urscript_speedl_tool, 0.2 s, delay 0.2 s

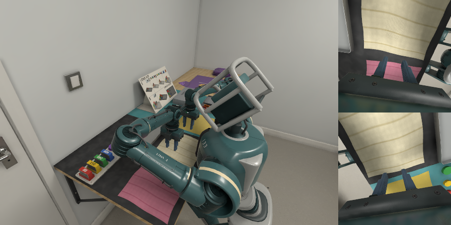R 130 614 864, -2 100 -4, -83 0 56, 38. L 26 619 682, 1 100 -1, 85 -1 -52, 38. Base. Camera 716, 1 51 86, 100 -2 0

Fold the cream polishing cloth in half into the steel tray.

speedl(in_tool([-0.007, -0.005, -0.001, -0.03, -0.08, -0.08]), a=5) # right
rq_move(166) # right
speedl(in_tool([0.000, 0.000, 0.000, 0.00, 0.00, 0.00]), a=5) # left
rq_move(167) # left
set_base([0.000, 0.000, 0.00])
